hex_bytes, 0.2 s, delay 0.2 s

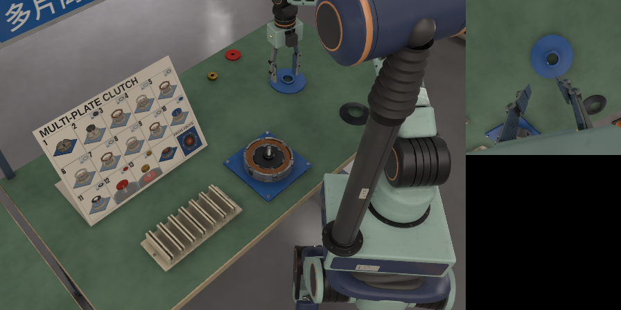R 170 1041 1191, 7 99 -8, 90 -3 43, 65. Base. Camera 1130, 0 78 63, 100 0 0

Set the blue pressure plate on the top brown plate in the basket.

89C87E88C82785A88886D800800800
